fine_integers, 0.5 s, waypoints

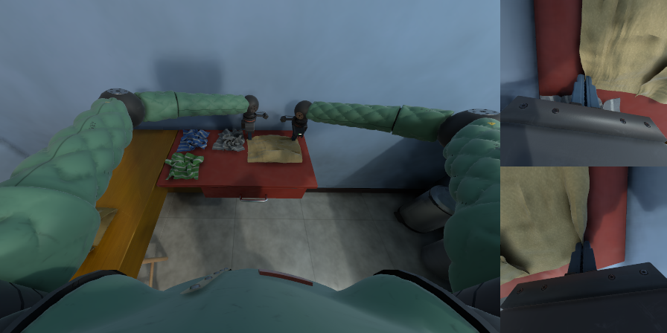R 857 -253 775, 17 0 -98, 98 -1 17, 2. L 866 -1 773, -1 0 -100, -100 2 1, 2. Base. Head 0 52. Camera 140 -2 1432, 61 0 -79, 0 -100 0
85713,-25277,77488,21422,21192,1864,194,86567,-105,77321,21994,-22350,-66,167,0,0,0,-11,9002

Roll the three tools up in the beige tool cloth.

85414,-25378,79699,21278,21054,2020,0,86021,-10,79580,22651,-23020,1534,4,2,2,0,11,8990
